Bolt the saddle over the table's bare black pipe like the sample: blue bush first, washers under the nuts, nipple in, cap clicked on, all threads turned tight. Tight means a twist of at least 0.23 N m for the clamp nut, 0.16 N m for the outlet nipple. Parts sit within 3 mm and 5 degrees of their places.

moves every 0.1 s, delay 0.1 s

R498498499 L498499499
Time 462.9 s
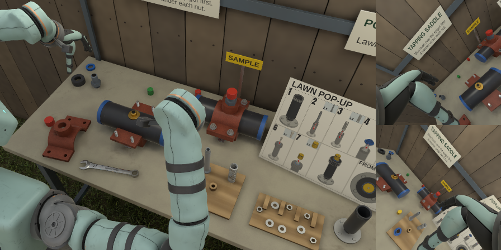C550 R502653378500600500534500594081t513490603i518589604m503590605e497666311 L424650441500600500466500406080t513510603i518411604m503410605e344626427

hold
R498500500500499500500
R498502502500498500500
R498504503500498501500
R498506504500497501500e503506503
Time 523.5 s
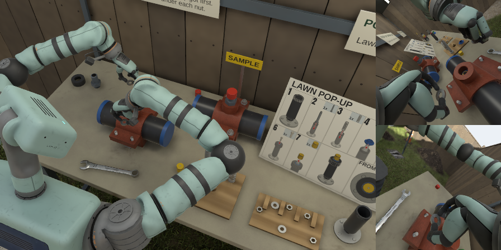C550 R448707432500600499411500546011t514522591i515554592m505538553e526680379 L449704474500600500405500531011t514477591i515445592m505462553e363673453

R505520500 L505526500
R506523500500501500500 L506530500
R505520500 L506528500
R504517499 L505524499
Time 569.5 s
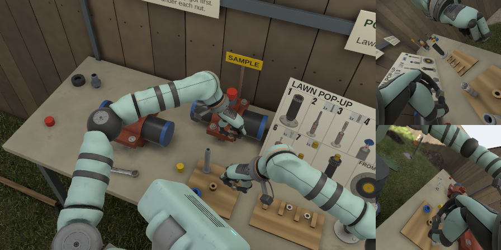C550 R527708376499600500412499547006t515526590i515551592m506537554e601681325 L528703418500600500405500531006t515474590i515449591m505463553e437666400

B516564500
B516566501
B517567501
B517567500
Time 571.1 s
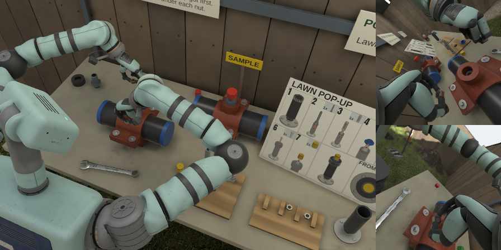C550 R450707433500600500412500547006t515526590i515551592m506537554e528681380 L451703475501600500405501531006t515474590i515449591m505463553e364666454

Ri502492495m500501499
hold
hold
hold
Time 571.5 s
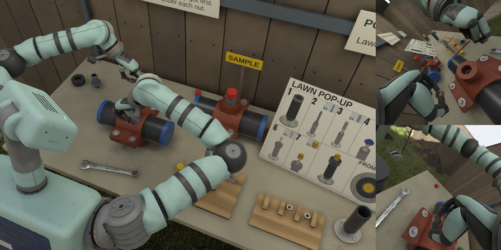C550 R450707433500600500412500547006t515525590i516551592m506538553e527681380 L451703475500600500405500531006t515474590i515449591m505463553e363666455

R499500500 L498501499
R500509498 L500512498e504515504
R502519497 L502524497e503523505
R503523498 L503530497
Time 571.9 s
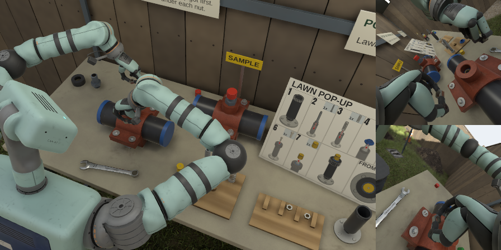C550 R450711433500600500412500547006t515525590i516551592m506538553e527684380 L451707475500600500405500531006t515474590i515449591m505463553e363671456

R502521498500501500500 L503529497
R501518498 L501524497
R500514498 L500518498501501500500
R500508498 L500510498
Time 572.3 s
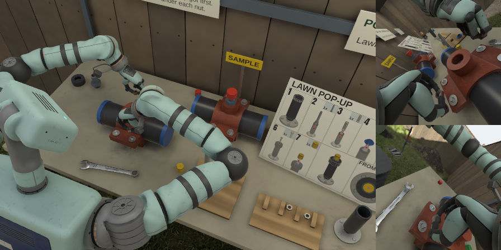C550 R451720433500600500412500547006t515525590i516551592m506538553e528689378 L452720474500600500405500531006t515474590i515449591m505463553e363678457

L500502498500500500500
hold
Rt502507498
hold
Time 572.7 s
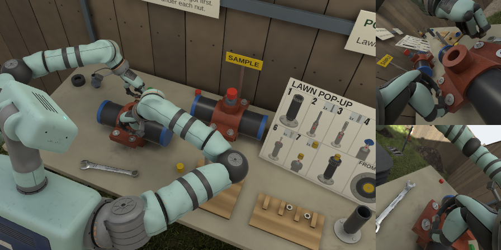C550 R451722432500600500412500547006t515525590i516551592m506538553e529690378 L452722474500600500405500531006t515474590i515449591m505463553e363678457

Lt501494498i502508496m500499499
hold
hold
R499505498 L499505499
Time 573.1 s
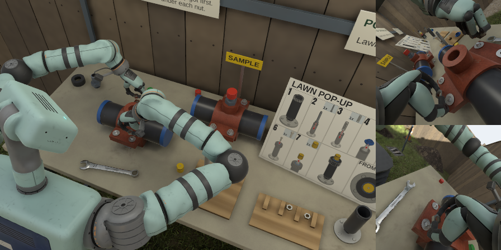C550 R451721432500600500412500547006t516525591i516551591m506538553e528690378 L452722474500600500405500531006t515475590i516449591m505462553e363678457

R499511498 L500511499
R500512499 L500513499
R500511499 L500511499
R499509499 L499508498
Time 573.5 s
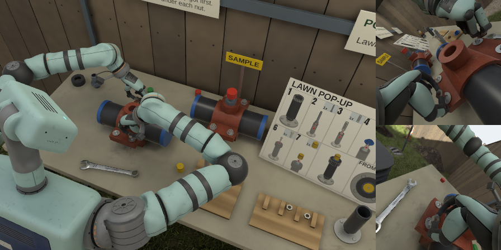C550 R451726432500600500412500547006t516525591i516551591m506538553e529692378 L453726474500600500405500531006t515475590i516449591m505462552e363681457

R499506499 L499506499
R499503499
Lt500492498
Rt499505497i500497500
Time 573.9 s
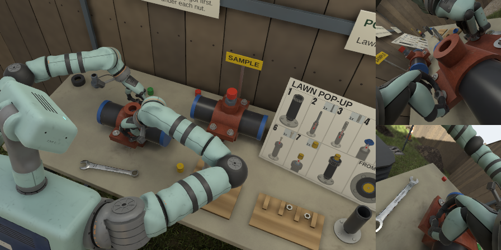C550 R451729432500600500412500547000t517529590i517544588m506538553e529694377 L453729474500600500405500531006t515475591i516450591m505462552e363683458

L499498499
Rt499505498i500498501
Rt499506498i500498501
Rt499507497i500497500
Ri500497500
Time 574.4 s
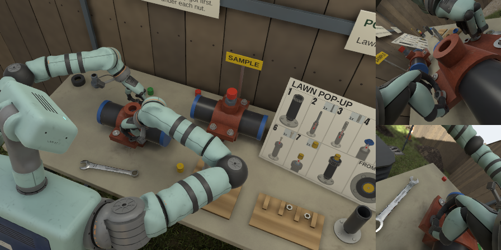C550 R451729432500600500412500547000t516530590i517541588m506538553e529694377 L453729474500600500405500531006t515475591i516450591m505462552e363683458

R499498500
R500493501t499503499i499503502m500500502
R501488501t499496500i498512503m500499505
R504486502500502499500t499490501i498517503m500497507
R508487503500505499500t499489502i498514502m500499506 Lt501492496
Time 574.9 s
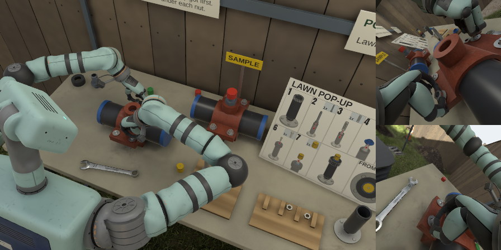C550 R452726432500600500412500548000t515529590i516548591m506537556e529692377 L453729474500600500405500531006t515475591i516450591m505462552e363683458

R510490503501506500500t499493501m500500505
R510494503501506500500
R506497501500504500500
hold
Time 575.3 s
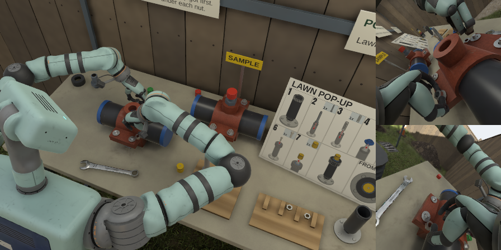C550 R456723434500600500417500555014t514521591i514558592m506536562e530690375 L453729474500600500405500531006t515475591i516450591m505462552e363683458

hold
hold
hold
R499505500
R499512500
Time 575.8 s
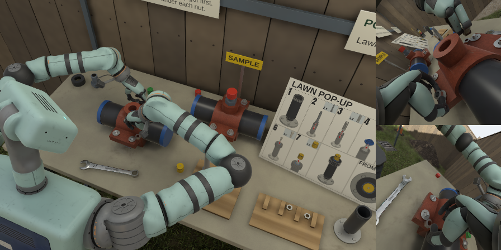C550 R456724434500600500417500555014t514521591i514559592m506536562e530690375 L453729474500600500405500531006t515475591i516450591m505462552e363683458

R499513500
R499511500
R499510499
R500507499
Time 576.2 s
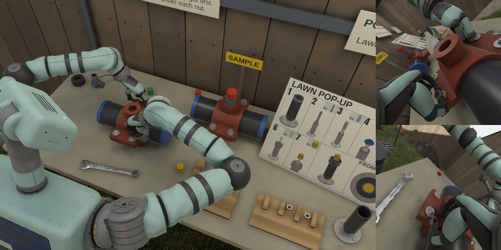C550 R456730435500600500417500555014t514521591i514559592m506536562e530694375 L453729474500600500405500531006t515475591i516450591m505462552e363683458

R500503499
hold
Rm499500500
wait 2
Rm500501501
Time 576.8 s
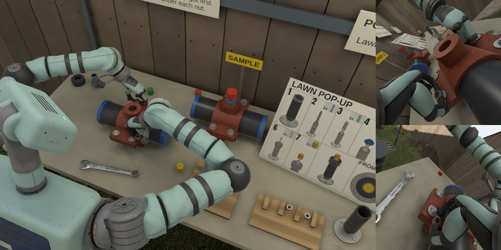C550 R456731434500600501417500555015t514520591i514559592m505536562e530695374 L453729474500600500405500531006t515475591i516450591m505462552e363683458

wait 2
Rt501505500i501494500
Rm501500500
Ri501494500
Ri500494500 Lt502492497i500506498
Ri500494500
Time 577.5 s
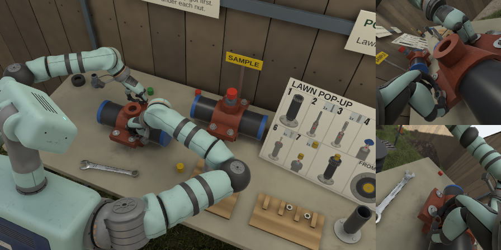C550 R456731434500600501417500555007t515525591i515553592m505536562e530695374 L453729474500600500405500531006t515475591i516450591m505462552e363683458

Rt499498499i500498499
Rt500502498i501497497m500500499
Rt500506497i501495496m500500497
Rt501507497
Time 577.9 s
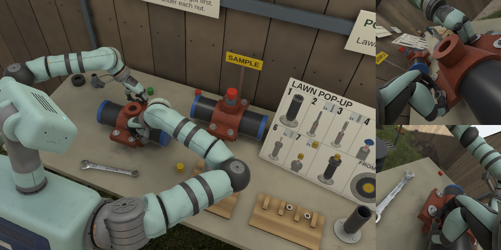C550 R456731434500600501417500555007t514524590i515550591m505536562e530695374 L453729474500600500405500531006t516475591i515450591m505462552e363683458

Rt501508497i501492497m500500497
Rm500500497
R500498499
R500497499m500500497
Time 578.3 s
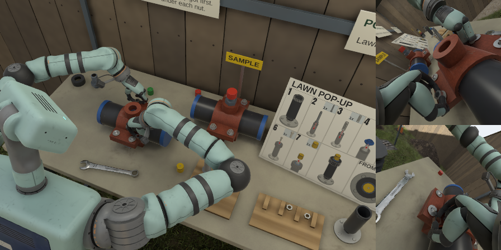C550 R456731434500600500417500555006t515525590i515551592m505537558e530695374 L453729474500600500405500531006t516475591i515450591m505462552e363683458

Rt500504498i501494497
R499496500t500502499i501496498m500500498
R499495499m500501498
R499493499m500501499
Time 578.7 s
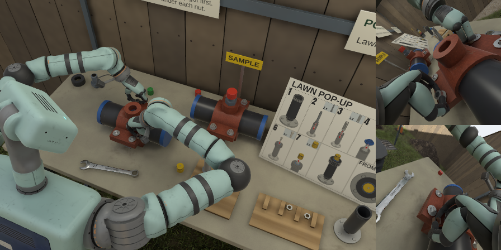C550 R456730435500600500417500555006t515525590i515551592m505537555e530694375 L453729474500600500405500531006t516475591i515450591m505462552e363683458

R499491499
R499489499
R498487498
R495488497500499500500
